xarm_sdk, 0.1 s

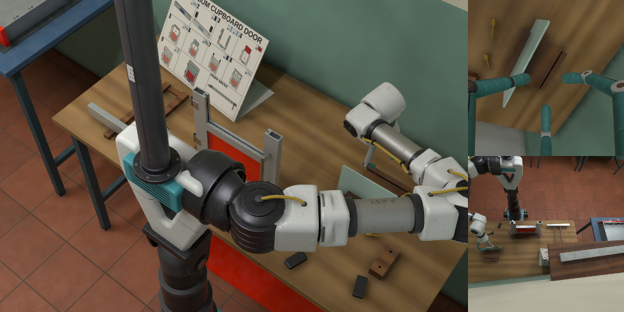R 577 -219 219, 27 0 -96, 96 -1 27, 52, tips 0 -32 199, 28 16 199, -28 16 199. Base. Camera -484 -554 1569, 48 38 -79, 62 -79 0
arm.set_servo_cartesian([576.5, -218.6, 219.4, 164.1, -0.1, 89.6])
arm.set_gripper_position(253)
arm.move_thumb(0.0, -32.2, 199.3)
arm.move_index(28.1, 16.4, 199.0)
arm.move_middle(-28.2, 16.3, 199.2)
base.move(0.0, 0.0, 0.0)

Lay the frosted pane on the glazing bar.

arm.set_servo_cartesian([563.9, -234.3, 173.9, 162.7, -0.1, 89.6])
arm.set_gripper_position(255)
arm.move_thumb(0.0, -32.2, 199.1)
arm.move_index(28.4, 16.6, 199.0)
arm.move_middle(-28.5, 16.4, 199.2)
base.move(0.0, -0.1, 0.0)
